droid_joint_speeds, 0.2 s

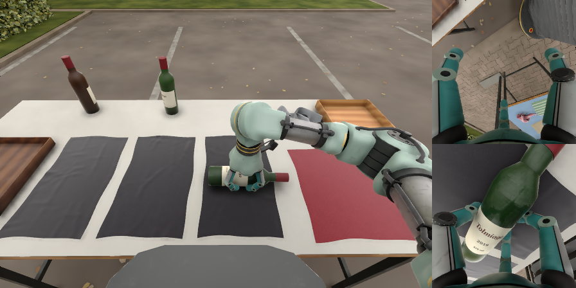R joints 74 25 -79 107 117 -120 -59, 456 -77 847, 1 0 -100, -100 1 -1, 50, tips 0 -50 146, 17 18 143, -18 17 144. L joints 123 24 43 118 5 125 67, 62 503 1172, 0 0 -100, 0 -100 0, 142, tips 0 82 147, 71 -41 147, -71 -41 147. Torso joints 323. Base. Head 0 45. Camera 107 1 1360, 71 0 -71, 0 -100 0

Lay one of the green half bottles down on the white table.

[-0.03, 0.00, 0.00, 0.00, -0.03, 0.01, -0.01, 0.75, 0.000, 0.000, 0.000, 0.000, 0.000, 0.000, 0.000, 0.000, 0.000, 0.00, 0.00, 0.00, 0.00, 0.00, 0.00, 0.00, 0.00, 0.000, 0.000, 0.000, 0.000, 0.000, 0.000, 0.000, 0.000, 0.000, 0.000, 0.000, 0.000, 0.00, 0.00, 0.00]
